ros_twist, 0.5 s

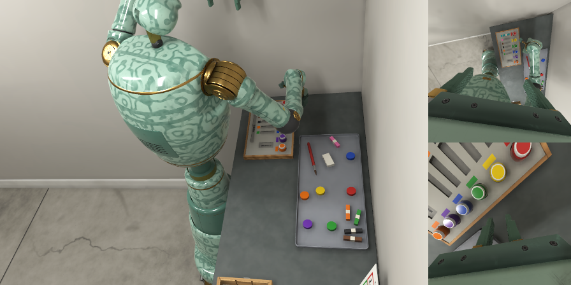R 419 -260 68, -1 0 -100, 100 -9 -1, 26. L 345 -48 637, 0 0 -100, 0 -100 0, 110. Base. Camera -741 -917 1390, 48 51 -72, 53 -82 -23

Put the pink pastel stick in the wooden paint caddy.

right_twist: {linear: {x: -0.064, y: -0.237, z: -0.013}, angular: {x: 0.02, y: 0.00, z: -0.69}}
right_gripper: {position: 0.026}
left_twist: {linear: {x: 0.000, y: 0.000, z: 0.000}, angular: {x: 0.00, y: 0.00, z: 0.00}}
left_gripper: {position: 0.110}
cmd_vel: {linear: {x: 0.000, y: 0.000}, angular: {z: 0.000}}
